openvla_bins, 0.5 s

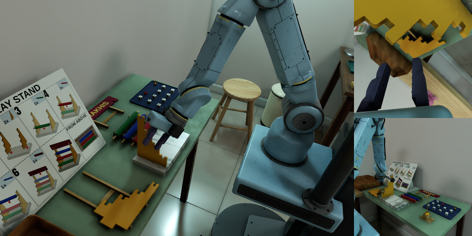R -61 82 828, -58 80 16, 69 38 62, 35. Base. Camera 711, 9 -79 -61

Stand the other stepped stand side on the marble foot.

127 158 128 102 196 120 124 128 128 128
